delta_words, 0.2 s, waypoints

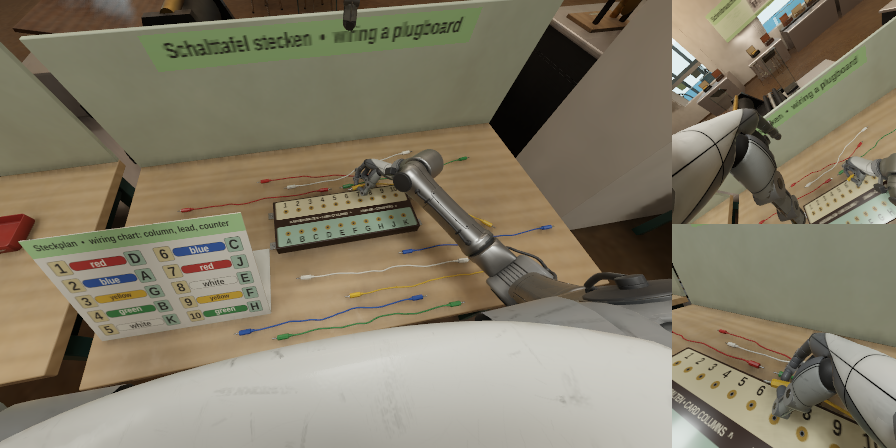R 69 639 515, -53 83 -19, -33 0 94, 0, tips 18 41 122, 19 64 123, 7 49 68, -11 47 60. L 13 137 439, 0 100 0, 18 0 -98, 73, tips 9 10 133, 16 -112 134, 6 -47 80, -11 -44 71. Base. Head -10 59. Camera 1497, 0 86 51, 100 0 0

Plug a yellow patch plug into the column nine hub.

R right 4 up 34 near 1 tipaway 3 ccw 1 tipright 7t500508497i502490495m500499500r500500500 L right 0 tipaway 0 open 1t500500500i500500501m500499500r500500500 B500500500
